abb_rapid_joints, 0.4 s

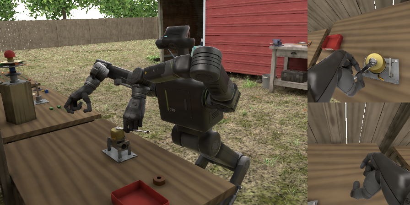R joints 144 71 -116 130 71 -72 106, 480 -264 997, 27 38 -88, 82 -58 0, 24, tips 17 20 106, 16 74 107, 6 43 74, -10 40 66, -21 40 59. L joints 135 16 -103 116 94 -85 128, 411 1 962, -8 -18 -98, -87 -47 15, 1, tips 18 -33 107, 20 -54 107, 7 -44 64, -10 -42 57, -22 -41 52. Torso joints 183. Base. Camera 1068 800 1378, -68 -68 -28, -70 71 -4
T_ROB_R: MoveAbsJ [143.7,70.9,-116.0,129.5,70.9,-72.1,106.1], vmax, fine, tool0;
T_ROB_R: g_MoveTo 24.0;
T_ROB_R: Set_thumb [16.8,19.8,106.2];
T_ROB_R: Set_index [16.5,74.3,107.1];
T_ROB_R: Set_middle [6.2,43.4,74.4];
T_ROB_R: Set_ring [-10.1,40.4,65.9];
T_ROB_R: Set_little [-21.4,39.5,59.1];
T_ROB_L: MoveAbsJ [135.4,16.1,-103.1,116.0,93.8,-85.0,127.9], vmax, fine, tool0;
T_ROB_L: g_MoveTo 1.1;
T_ROB_L: Set_thumb [18.2,-33.1,107.4];
T_ROB_L: Set_index [19.5,-54.0,107.2];
T_ROB_L: Set_middle [6.5,-44.5,64.3];
T_ROB_L: Set_ring [-9.9,-42.4,57.2];
T_ROB_L: Set_little [-21.6,-40.7,52.0];
Set_torso [183.2];
Set_base [0.0,0.0,0.0];

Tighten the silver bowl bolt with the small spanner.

T_ROB_R: MoveAbsJ [143.7,70.8,-116.0,129.5,70.9,-72.1,106.1], vmax, fine, tool0;
T_ROB_R: g_MoveTo 24.3;
T_ROB_R: Set_thumb [16.5,20.3,106.7];
T_ROB_R: Set_middle [6.2,43.2,74.0];
T_ROB_R: Set_ring [-10.1,40.4,66.1];
T_ROB_R: Set_little [-21.7,39.6,58.2];
T_ROB_L: MoveAbsJ [134.3,18.5,-102.9,116.4,92.2,-83.2,122.0], vmax, fine, tool0;
T_ROB_L: g_MoveTo 0.0;
T_ROB_L: Set_thumb [17.8,-38.9,104.9];
T_ROB_L: Set_index [19.8,-52.1,106.3];
T_ROB_L: Set_middle [6.5,-44.5,64.2];
T_ROB_L: Set_ring [-10.1,-41.8,57.4];
T_ROB_L: Set_little [-21.3,-40.8,52.0];
Set_base [0.0,0.1,0.0];
